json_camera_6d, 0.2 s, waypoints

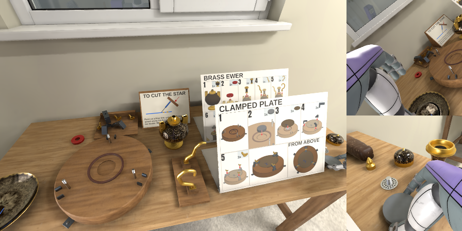R 633 184 615, -32 37 87, 82 -36 45, 35, tips 16 13 124, 15 81 125, 6 44 74, -10 41 65. L -512 162 172, 9 53 84, -25 83 -50, 78, tips 15 0 124, 21 -93 125, 4 -94 125, -12 -94 122. Base. Head -15 38. Camera 537, 0 -79 -61
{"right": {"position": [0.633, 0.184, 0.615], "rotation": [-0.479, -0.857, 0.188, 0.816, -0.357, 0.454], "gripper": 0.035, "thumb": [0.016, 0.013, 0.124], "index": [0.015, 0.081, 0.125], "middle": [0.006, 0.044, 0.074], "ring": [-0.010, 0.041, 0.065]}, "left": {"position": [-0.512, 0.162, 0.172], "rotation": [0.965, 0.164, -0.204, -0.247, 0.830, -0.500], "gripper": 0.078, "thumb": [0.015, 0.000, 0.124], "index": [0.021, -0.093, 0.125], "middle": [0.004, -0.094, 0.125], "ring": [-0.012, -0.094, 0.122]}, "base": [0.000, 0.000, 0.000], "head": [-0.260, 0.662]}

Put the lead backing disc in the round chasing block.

{"right": {"position": [0.632, 0.183, 0.614], "rotation": [-0.480, -0.857, 0.188, 0.816, -0.358, 0.453], "gripper": 0.019, "thumb": [0.019, 0.054, 0.112], "index": [0.020, 0.041, 0.112], "middle": [0.006, 0.044, 0.071], "ring": [-0.010, 0.040, 0.063]}, "left": {"position": [-0.512, 0.162, 0.172], "rotation": [0.965, 0.165, -0.204, -0.247, 0.830, -0.500], "gripper": 0.078, "thumb": [0.015, 0.000, 0.124], "index": [0.021, -0.093, 0.125], "middle": [0.004, -0.094, 0.125], "ring": [-0.012, -0.094, 0.122]}, "base": [0.000, 0.000, 0.000], "head": [-0.259, 0.662]}
